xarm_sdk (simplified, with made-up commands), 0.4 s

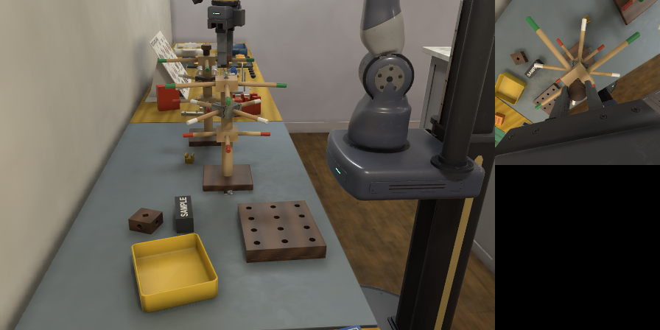R 437 -71 1131, 1 0 -100, -36 -93 -1, 29. Base. Camera 462 1009 1323, -7 -91 -40, -100 7 1
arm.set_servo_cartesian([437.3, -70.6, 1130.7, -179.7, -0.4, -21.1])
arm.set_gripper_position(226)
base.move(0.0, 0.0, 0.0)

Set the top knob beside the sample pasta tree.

arm.set_servo_cartesian([494.7, -108.0, 1120.1, -180.1, -0.2, -26.6])
arm.set_gripper_position(2)
